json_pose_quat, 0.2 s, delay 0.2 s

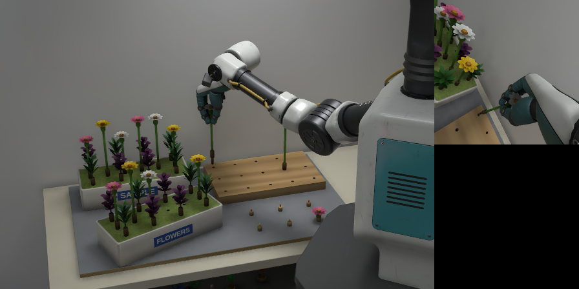R 616 -526 180, -1 -6 -100, 94 -33 1, 0, tips 15 41 123, 24 53 125, 6 50 123, -9 41 58, -21 41 52. Base. Camera -162 1010 989, 40 -80 -46, -90 -43 -2
{"arm": {"position": [0.616, -0.526, 0.180], "rotation": [0.021, 0.815, 0.579, -0.020], "gripper": 0.000, "thumb": [0.015, 0.041, 0.123], "index": [0.024, 0.053, 0.125], "middle": [0.006, 0.050, 0.123], "ring": [-0.009, 0.041, 0.058], "little": [-0.021, 0.041, 0.052]}, "base": [0.000, 0.000, 0.000]}

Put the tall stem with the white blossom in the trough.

{"arm": {"position": [0.618, -0.496, 0.250], "rotation": [0.022, 0.787, 0.617, -0.017], "thumb": [0.017, 0.049, 0.120], "index": [0.023, 0.050, 0.123], "middle": [0.006, 0.049, 0.123], "ring": [-0.010, 0.042, 0.057]}}
